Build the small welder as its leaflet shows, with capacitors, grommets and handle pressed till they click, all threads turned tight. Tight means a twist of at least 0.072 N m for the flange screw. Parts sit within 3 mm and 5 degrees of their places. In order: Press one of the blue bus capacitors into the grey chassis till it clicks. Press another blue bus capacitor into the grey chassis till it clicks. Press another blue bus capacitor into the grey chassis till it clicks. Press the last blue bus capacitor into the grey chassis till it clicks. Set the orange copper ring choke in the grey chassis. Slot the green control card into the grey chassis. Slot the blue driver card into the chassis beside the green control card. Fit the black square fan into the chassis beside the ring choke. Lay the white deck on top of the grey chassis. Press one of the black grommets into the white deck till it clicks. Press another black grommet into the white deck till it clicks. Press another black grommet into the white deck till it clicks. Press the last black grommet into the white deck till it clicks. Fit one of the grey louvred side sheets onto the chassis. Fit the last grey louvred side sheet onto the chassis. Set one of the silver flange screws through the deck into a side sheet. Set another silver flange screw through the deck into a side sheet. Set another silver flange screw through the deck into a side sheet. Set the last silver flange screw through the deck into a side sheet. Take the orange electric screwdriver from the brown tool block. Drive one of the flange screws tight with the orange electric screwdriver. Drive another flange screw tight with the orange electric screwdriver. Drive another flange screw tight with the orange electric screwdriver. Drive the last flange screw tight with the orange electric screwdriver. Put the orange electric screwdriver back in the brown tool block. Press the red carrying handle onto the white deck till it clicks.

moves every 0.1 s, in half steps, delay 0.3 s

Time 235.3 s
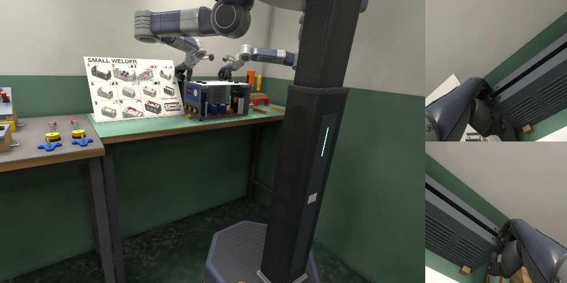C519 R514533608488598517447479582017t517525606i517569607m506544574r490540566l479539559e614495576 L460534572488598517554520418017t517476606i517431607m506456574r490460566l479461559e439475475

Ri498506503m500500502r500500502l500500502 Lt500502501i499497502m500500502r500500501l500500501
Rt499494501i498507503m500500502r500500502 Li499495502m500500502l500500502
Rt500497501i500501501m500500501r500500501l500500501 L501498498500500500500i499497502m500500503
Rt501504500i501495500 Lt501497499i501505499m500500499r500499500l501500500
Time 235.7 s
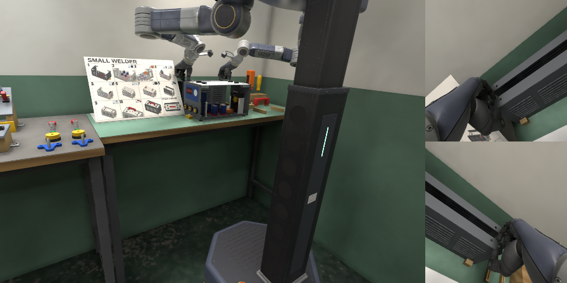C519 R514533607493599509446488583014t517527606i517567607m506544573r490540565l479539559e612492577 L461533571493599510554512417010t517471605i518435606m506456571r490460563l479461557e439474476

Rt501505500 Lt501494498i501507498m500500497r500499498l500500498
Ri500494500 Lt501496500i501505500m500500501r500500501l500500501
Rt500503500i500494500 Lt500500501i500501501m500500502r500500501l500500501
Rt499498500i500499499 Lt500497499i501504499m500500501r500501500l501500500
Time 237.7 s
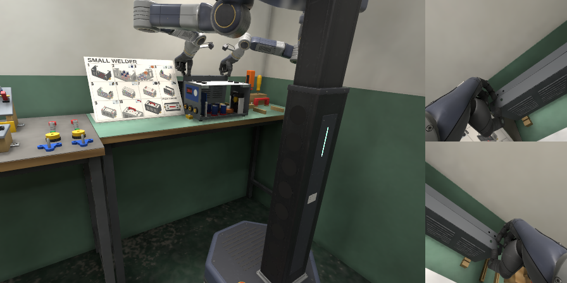C519 R515521606492599512446486583009t518530607i518562608m506544565r490542558l479540552e612487578 L461521571492599512554515417009t518471607i519437608m506455564r490459557l478459551e439466474

R503408486t500502498m500500502e488452508 L503408486e503458488
R506406481e489448506 L506406481e505454487
R508408475i500496498m500500501r500500501l501499501e490448504 L510410474e504472491
R514416465498500499500e493454501 L517418464498500499500e500498496
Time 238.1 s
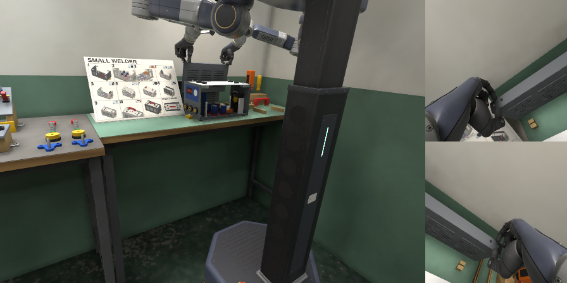C519 R515503604491599513447484583008t518530607i518562609m506543569r490541561l478540555e611477580 L461503569491599513554516417009t519470607i519437608m506455563r490457556l478458551e439457471

R523426453e498458499 L522428455496500499500e496512499
R531442444496500499500e505466498 L530442445496500499500e496508494
R537456435495500496500e508472497 L538458433495500496500e496512494
R542470426495500496500e510478496 L543470425e496510490
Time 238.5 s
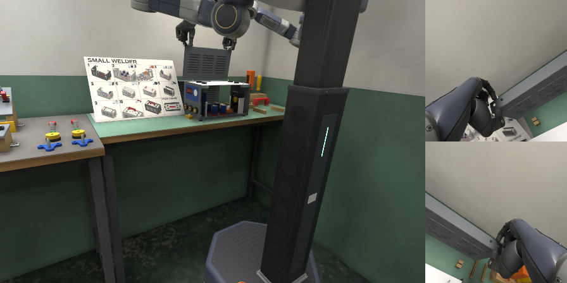C519 R519483595491599512446485583008t518530607i518563609m506543569r490541562l479539556e610466580 L465483560492599512554515417009t519470607i519437608m506455563r490457556l478458551e439454469

R545482421495500496500e517478494 L546482422494500498500e496508494
R547490420495500496500e520476493 L547490420493500497500
R548494418494500498500e510490496 L550496419493502495500e495512496
R548500418494500498500 L548500418e499514502
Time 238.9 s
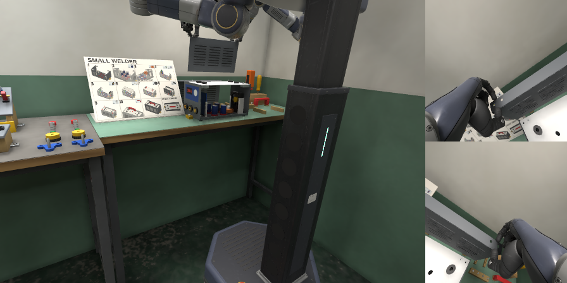C519 R527478581494599509446489583008t518530607i518563609m506543569r490541562l479539556e613461579 L473478546493599510555512417009t519470607i519437608m506455563r490457556l478458551e438456467

R546504422493500495500e493500501 L546504422494500498500
R542512428e493498501 L543514429493500497500
R535524439495502496500e501498503 L537526439495500496500
R528540453e506506500 L530540452495500496500e494508493
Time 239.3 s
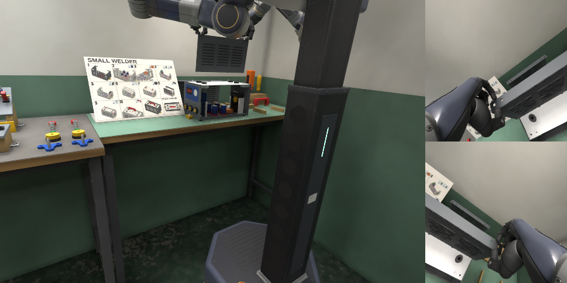C519 R538477563496600506445493584008t518530607i518562608m506543569r490541562l479539556e614459579 L484477528496600507554508416009t519470607i519437608m506455563r490457556l478458551e437457466

R520556465496500499500e516510498 L520556465e495508485
R513572479496500499500e528510494 L513570479e494508476
R506582491e532508491 L506580491498500499500e494506472
R501584498e527506491 L501584498e496502473
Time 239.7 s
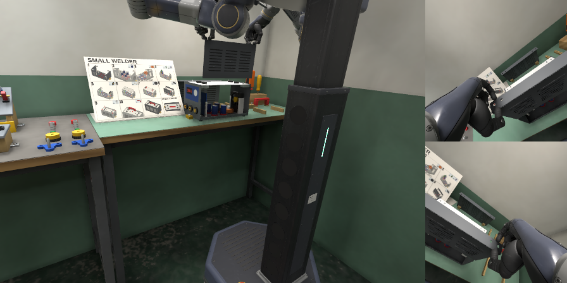C519 R544486553497600504446495584008t518530607i518562608m506543569r490541562l479539556e616459578 L490486517498600504555504416009t519470607i519437607m506455563r490457556l478458551e437458464

R500580500e517512496 L500582500e499504482
R501576498e506524500 L500578500i501513494e499506493
R501570498498500499500e501532503 L500572500e496516499
R501560498e499528502 L501560498e500520506
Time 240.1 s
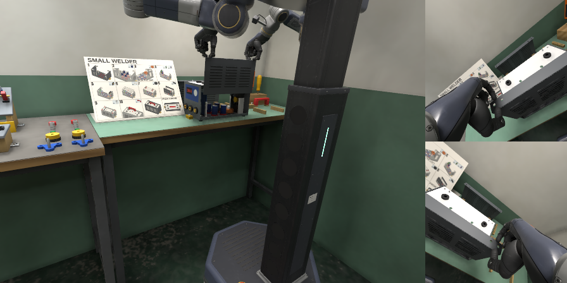C519 R544507552498600503446497584008t518530607i518562608m506543569r490541562l479539556e622461577 L490507517498600503555503416009t519470607i519437607m506455563r490457556l478458551e436459458

R501546498 L501546498t501487493i502511495
R503532499 L500532500t501488493i502510495
R501522498 L500522500t501491495i501507497m500500501r500501501l501501501
R501510498 L501512498t500495496i500504498m500500502r500501502l501501502
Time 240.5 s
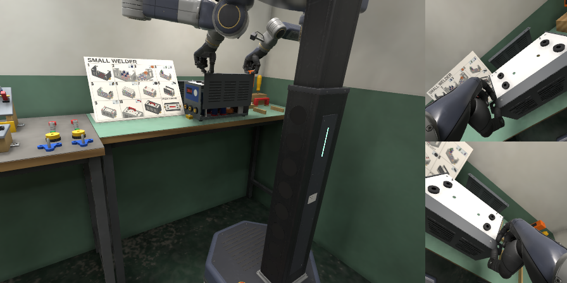C519 R544519552498600501446498584008t518530607i518562608m506543569r490541562l479539556e622468577 L490519517498600503555503416009t518470607i518437608m506455563r490457556l478458551e435463459

R501502498 Lt500496497i500503499m500501504r500501503l501501503
Lm500501504r500501503l500501503
Lm500501504r500501503
Ll500501502
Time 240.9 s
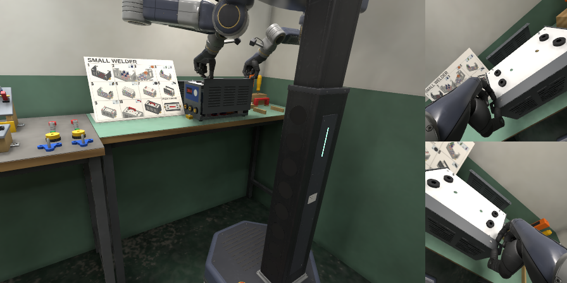C519 R544523552498600502446497584008t518530607i518562608m506543569r490541562l479539556e621470578 L490523517498600503555503416009t518470607i518437608m506456565r490458558l479459553e435465460

hold
Lm500500501r500500501
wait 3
R499498502501498498500 L499498497498498499500
R496498505499498497500 L498498499496498499500
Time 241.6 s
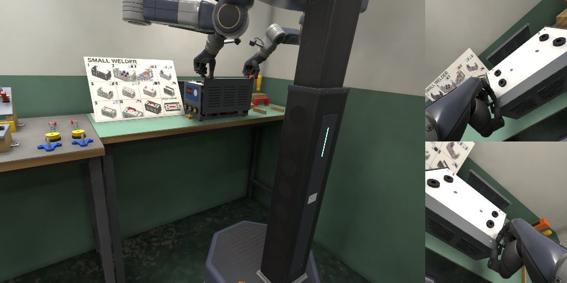C519 R544523552498600502446498584008t518530607i518562608m506543569r490541562l479539556e621470578 L490523517498600503555503416008t518470607i518437608m506457570r490459562l478460556e435465460

R493498506498498499500 L496500500496498499500
R493500508498496499500 L496502500498496499500
R493502508 L496502500498496499500
R493502508498496499500 L496502500498496499500
R493504508500496500500 L496504500500496500500
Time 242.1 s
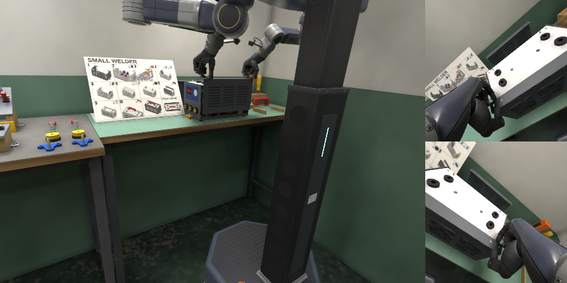C519 R543523554499600501444499583008t518530607i518562608m506543569r490541562l479539556e622470577 L489523518499600501556501417008t518470607i518437608m506457570r490459562l478460556e435465460

R495504507 L497504501
R499504504502500501500 L498504499502498501500
R499502502504500501500 L500504500
R500502500 L501502498501500503500
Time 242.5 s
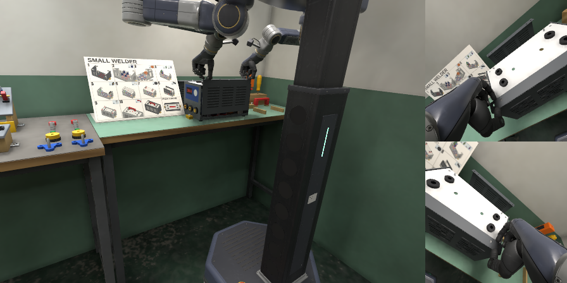C519 R541524556500600500442500581008t518530607i518562608m506543569r490541562l479539556e622471577 L488524518500600500558501419008t518470607i518437608m506457570r490459562l478460556e435466460

L501500498
R503500499 L501500498
hold
hold
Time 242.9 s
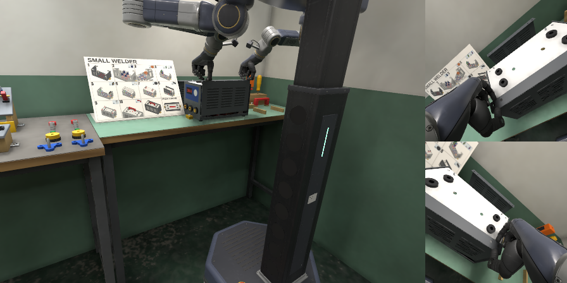C519 R540525557499600502442498581008t518530607i518562608m506543569r490541562l479539556e622471577 L488525519499600501558502419008t518470607i518437608m506457570r490459562l478460556e435467461

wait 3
R507498499e508494497 L504498500
R509498499e512496498 L506498500
R508500501e514498497 L506498500
R506500500e507500499 L504500501500502500500
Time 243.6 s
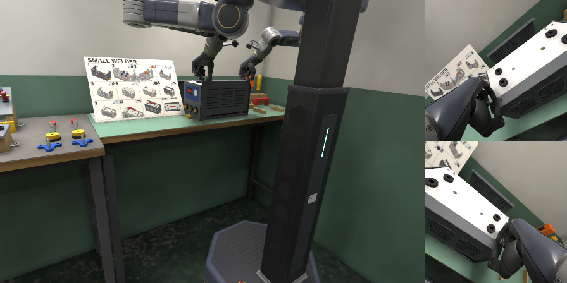C519 R540525557499600502442498581008t518530607i518562608m506543569r490541562l479539556e623471577 L488525519499600502558502419008t518470607i518437608m506457570r490459562l478460556e435467461

R506500500502504501500e502500501 L500500504
R504500501e497500503 L499500508502504501500
R504500501502504501500e495502502 L497500507
R504500501503506503500e494500504 L498500506502504501500
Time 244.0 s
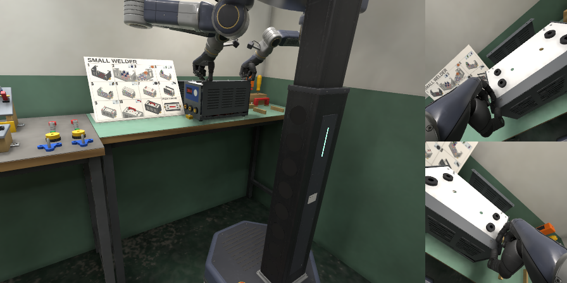C519 R541525557499600502442498581008t518530607i518562608m506543569r490541562l479539556e624471576 L489526519499600502558502418008t518470607i518437608m506457570r490459562l478460556e435467462

R504500501 L497500507503504503500
R502500501502504501500 L498502506503504503500
R500502500t499502497 L499502502
R499504502 L498504499
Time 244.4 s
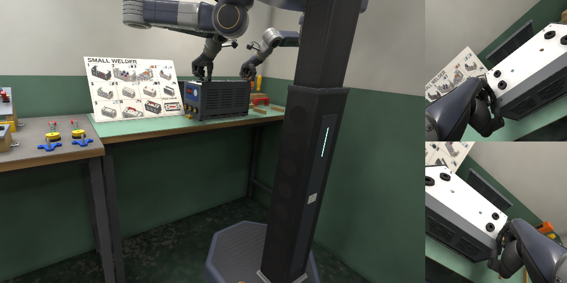C519 R541526557497600503445496583008t518530607i518563609m506543569r490541562l479539556e623471577 L488526521498600503555504417008t518470607i518437608m506457570r490459562l478460556e435467460

R500504500 L498504499498500499500
R500502500499500497500 L499502497496500499500
R500500500495500496500 L501500498495498496500
R501498498493500495500 L501500498493498495500e497490497
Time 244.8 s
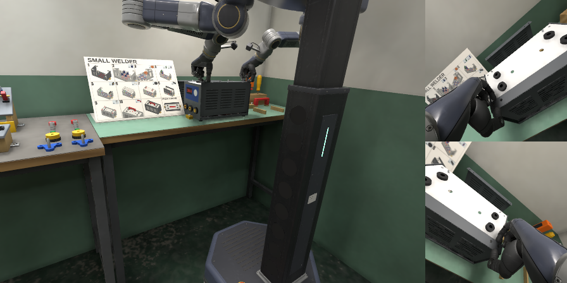C519 R541527557497600503446496584008t518530606i518562608m506543569r490541562l479539556e622472577 L487527522497600504554505416008t518470607i518437608m506457570r490459562l478460556e435468459

R501498498491500494500 L501498498491500494500
R501498498493500495500 L501498498493500495500
R503500499494500498500 L501500498494500498500
R503502499496500499500 L501502498496500499500
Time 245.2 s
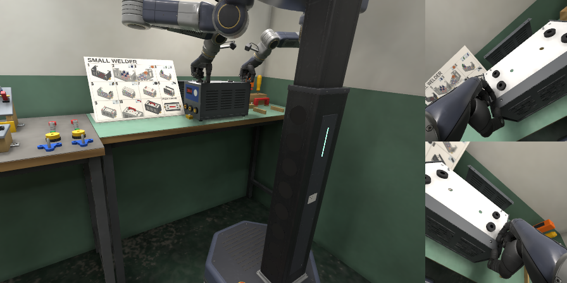C519 R541528557500600499446501584009t518530606i518562608m506543569r490541562l479539556e622472577 L487528522500600500555500416008t518470607i518437608m506457570r490459562l478460556e435467459

R501504498500500500500 L501502498500500500500
R501504498504500501500 L501504498504500501500
R503502497506500502500 L501504496505500504500
R501500496505500504500 L501502496505500504500
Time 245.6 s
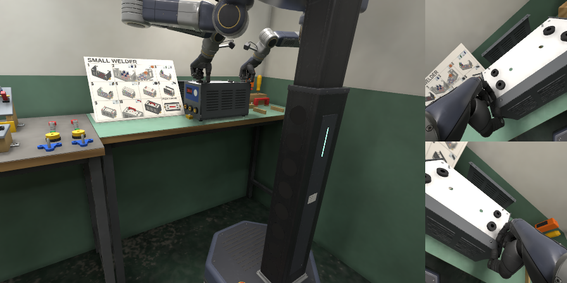C519 R541528557502600496446505584009t518530606i518562608m506543569r490541562l479539556e622472577 L487528522503600496555495416008t518470607i518437608m506457570r490459562l478460556e435467459

R501500498503500503500 L501500498503500503500
R503500499504500501500
L501498498502500501500
hold
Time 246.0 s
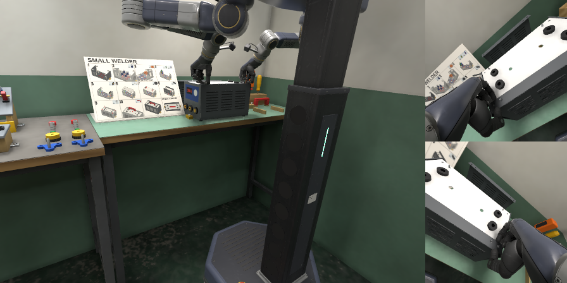C519 R541529557500600499446501584009t518530606i518563608m506543569r490541562l479539556e622473577 L487529522500600500554500416008t518470607i518437608m506457570r490459562l478460556e435468459

hold
hold
hold
R501500498t499501499i500497499 L499500497t500498499i501502499
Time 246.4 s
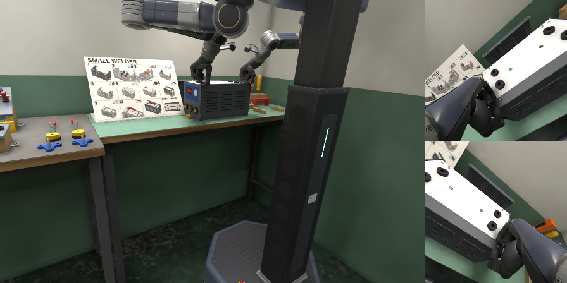C519 R541529557500600500446500584009t518530606i518563608m506543569r490541562l479539556e622473577 L487529522500600500554500416008t518470606i518437608m506457570r490459562l478460556e435468459

Rt500501500i500499500 Lt500499500i500501500
Rt500499500i500501500 Lt500501500i500499500
Rt500497500i500503500 Lt499503500i499497500
Rt499495502i499505500 Lt499504500i499495500
Rt500497500 Li499495500
Ri499505501 Lt500502500i499496500
Rt500500499i499505501 Li499497500
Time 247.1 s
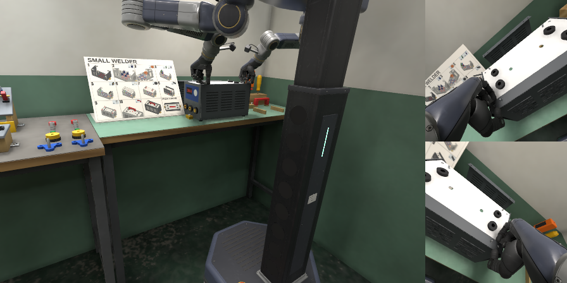C519 R541529557500600500446500584012t518527606i518564608m506543569r490541562l479539556e621473577 L487530522500600500555500416012t517473607i518435608m506457570r490459562l478460556e435468459

Ri499505501
hold
Li500499501
hold
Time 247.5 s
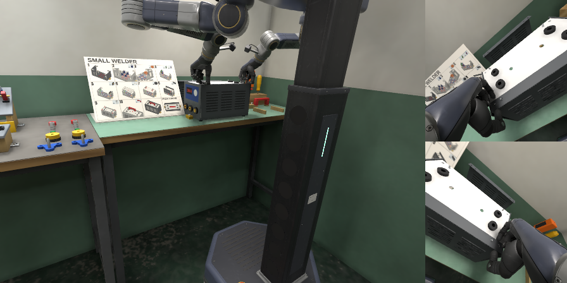C519 R541529557500600500446499584015t518526606i517568608m506543569r490541562l479539556e621473577 L487529522500600500555500416016t517474607i517431608m506457570r490459562l478460556e435468459

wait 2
Li500500501
R503502499
Ri500500501
Ri500500501
hold
Ri500500501 Li500501500
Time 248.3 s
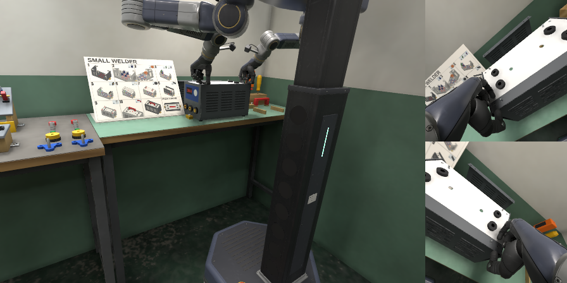C519 R541529558499600501446499584016t517526606i517569608m506543569r490541562l479539556e622473577 L487529522500600500555501416016t517475607i517431609m506457570r490459562l478460556e435468459

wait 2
R501504498502498501500 L504502500502500501500
R501504496504498501500i499500501 L504502500505500504500i500499500
R501504496503498503500 L504502500i500499500
L503502499504500501500
hold
Li500499501
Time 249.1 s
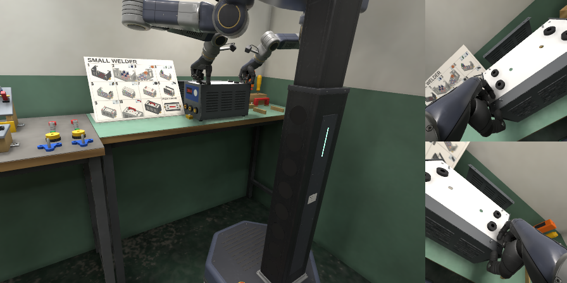C519 R541529558498600503446497584016t517526606i517568608m506543569r490541562l479539556e622473577 L487530522498600503555503416015t517474607i517432608m506457570r490459562l478460556e435469460

Ri500499500m500500503r500499503l500500502 Lt500499500i500501500m500500503r500501503l500500502
Rt500505500i501495500m500500505r500499504l500500503 Lt500495500i500505500m500500505r500501504l501501504
Rl500500503
Ri501495500 Li500505500
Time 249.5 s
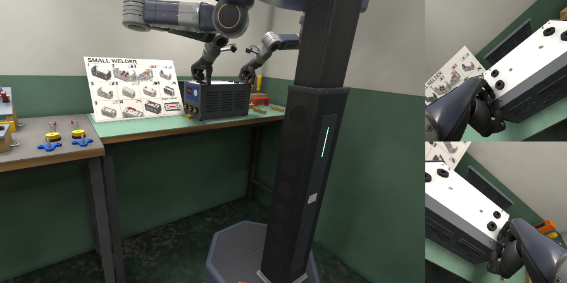C519 R541529558497600503445496584015t517526606i517568608m506543570r490541562l479539556e623474577 L487530522498600504554504416015t517474607i517431608m506457570r490459562l478460556e435469460

Rt500498500i500495500 Lt500503500i501505501
Rt500501499i500497499 Lt500502500i500501500
Rt500507497i501492497m500500497r500500497l500500498 Lt500496497i501505497m500500498r500500499l500499498
Rt501514494i502489494l501500497 Lt501489495i502509494m500500497r500500497l500500497
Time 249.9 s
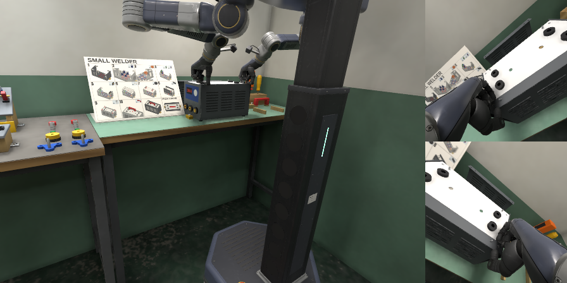C519 R541530558497600503445496584011t517528606i518563608m506543574r490540566l479539559e622474577 L487530522498600504555504416010t517472607i518437608m506457574r490460566l479461560e435469460

Rt501514494i502487494m500500497r500500497 Lt501486494i502512493m500500497l501500497
Rt502515493i503485493m500500497r500500497l501501497 Lm500500497r500500497l501500497
Rm500500497r500500497 Lt501486494i502515493m500500497r500500497
Rm500500497l500500498 Li503515493m500500497l500500498
Rt501515493m500500497r500500497l500500498 Lm500500497r500500497l500500498
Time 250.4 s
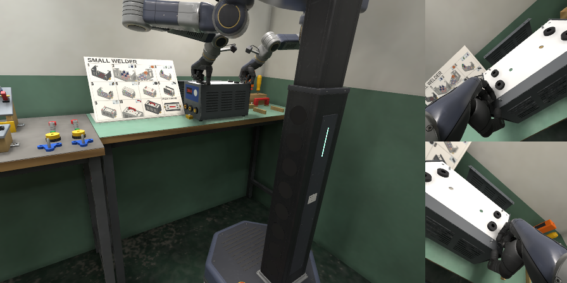C519 R541530558497600503445496584010t517529606i518564608m506543571r490540563l479539557e623474577 L487530522498600504554504416009t517471606i518436607m506457571r490460563l479461557e435469460

R499500497 L500498500
R499498497m500500497r500501497l500501498 L500496500m500500497r500500497l500499498
R499496497502500501500 L503494499
R499492497m500500497l500501498 L503490499m500500497r499499498l500499498
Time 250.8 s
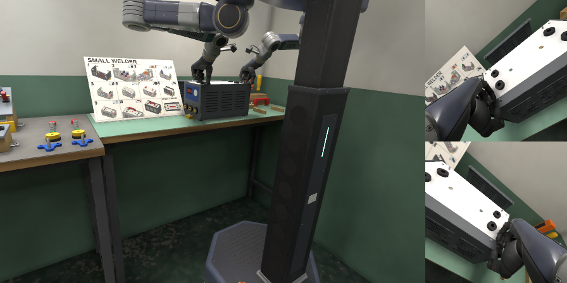C519 R541529558498600503445496584010t518529607i519563608m506543567r490540559l479540554e623474577 L487530522498600504555504416009t517471607i518437608m506457568r491460560l479461554e435469460

R501490496 L503490499501502503500
R501490496504500501500m500501498r500501499l500501499 L503490497503502503500
R500492496505500504500 L503490499506500502500t501485492m500499499r500499499l500499499
R500492496505498504500 L503492499506500502500
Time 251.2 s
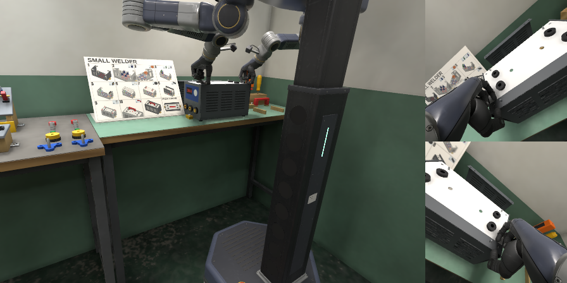C519 R541529558498600503445496584010t518529607i519563609m506543564r490541557l478541551e622473577 L487529522497600504554505416009t518471607i518437608m506457564r490459557l479460552e435468460

Ri502485491m500501500r499501499 L503494499505500504500
R501496498504500501500 Lt501486493i502515491m500499499r500498499l500499500
R501498498504500501500 L503498499502500501500
L501498496502500501500
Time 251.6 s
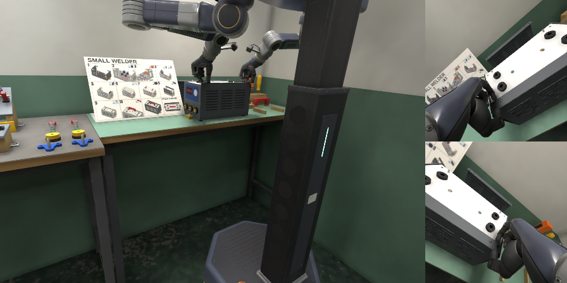C519 R541527558496600506445493583010t518529607i518563609m506544563r490542556l478542551e622473577 L487527522496600507554508416009t518471607i518437609m506456563r490459556l478459551e435468460

L501498496
hold
hold
hold
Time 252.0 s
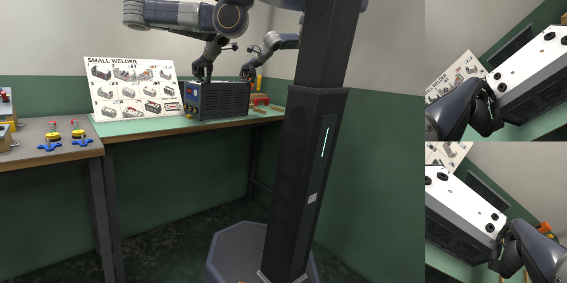C519 R541527558495600508445491583010t517529607i518563609m506545563r490542556l478542551e622473577 L487527522495600508554510416010t517471607i518437609m506455562r490457556l478458551e435468460

R501500498 L501502498
R499500497499500497500 L499506497499500497500
R498500499495500496500 L499504497495500496500
R500500500493500495500e499490502 L499500497491500494500e501490496
R501500498491500494500 L500498500491500494500
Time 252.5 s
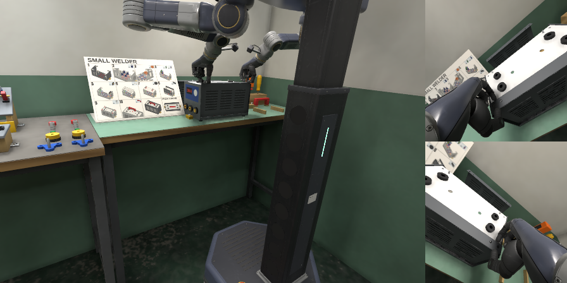C519 R541528558496600507445492583010t517529607i518563609m506545563r490542556l478542551e621473577 L487528522495600508554509416010t517471607i518437608m506455562r490457556l478458551e435469460

R501498498493500495500 L502498501493500495500
R501500498 L503500499
R501504498 L501504496
R501504496504500501500 L501504496504500501500
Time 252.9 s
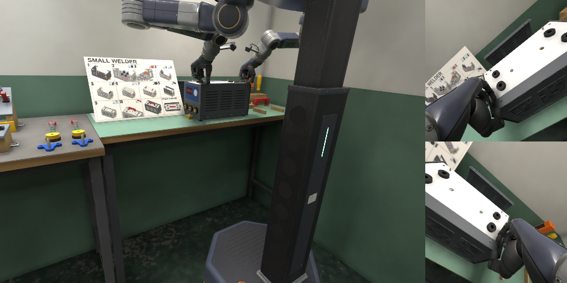C519 R540528558499600502445498583010t517529608i518563608m506545563r490542556l478542551e621472577 L487529522499600502554502416010t517471608i518437608m506455562r490457556l478458551e435468459

R501502496505502504500 L501502498505500504500
hold
R501500498502500501500 L503500499502500501500
hold
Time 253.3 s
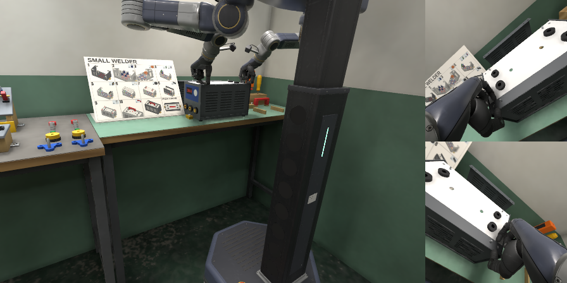C519 R540529558498600503445496584010t517529608i518563608m506545563r490542556l478542551e621473578 L487530522498600503554504416010t517471608i518437608m506455562r490457556l478458551e435469459

hold
L501500498
hold
hold
Rt501511494i502489494r500501500 Lt501489495i502511495
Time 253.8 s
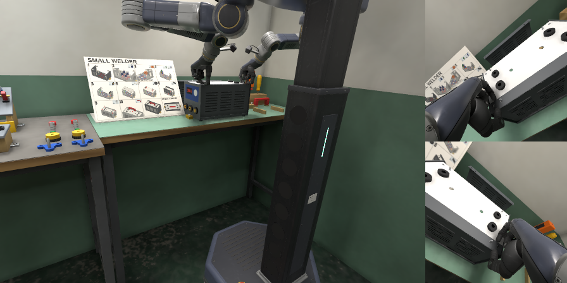C519 R540529558498600504445495583010t517529607i518563608m506545563r490542556l478542551e621473578 L487530522498600504554504416010t517471607i518437608m506455562r490457556l478458551e435469459

Rt500503499i500497499r500501500 Lt500497499i500503499
Rt500499500i500501500r500499500 Lt500501500i500499500
Rt500497500i500502500r500499500 Lt500503500i500498500
Rt500496500i500504500 Lt500504500i500496500
Ri499506500m500499503r500499502l500499501 Lt499504500i499495500
Rt500498499i500504499m500499507r500498503l500500503 Lt500502500
Ri500502499m500498507r500499506l500499503 Li499497500
